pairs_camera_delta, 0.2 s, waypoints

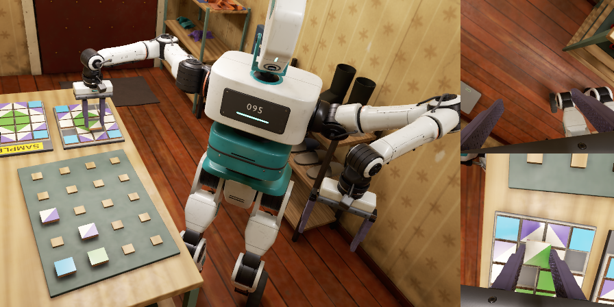R -517 -118 1516, -18 78 60, -88 15 -46, 45. L 256 217 1049, -17 78 60, -94 -32 15, 128. Base. Camera 971, 17 -78 -60

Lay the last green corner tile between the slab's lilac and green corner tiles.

R: position x=+2 y=-4 z=+23 rotation rx=+0.2 ry=+0.5 rz=-0.1 grip=-10 | L: position x=+0 y=+0 z=+0
